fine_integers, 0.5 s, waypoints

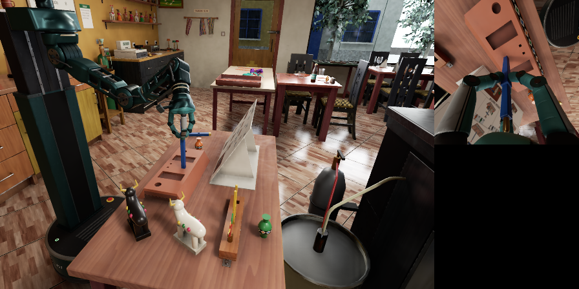R 663 -27 194, -2 -2 -100, -64 77 0, 12, tips 0 -14 151, 10 6 152, -14 8 151. Base. Camera 1106 -736 558, -35 83 -44, 92 40 3
66280,-2701,19420,10616,-29336,158,1157,0,-1403,15145,1049,606,15181,-1396,806,15120,0,0,0

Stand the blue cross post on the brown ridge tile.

66306,-2688,19162,10665,-29342,146,1201,0,-1528,15171,1160,612,15193,-1510,814,15132,2,0,5
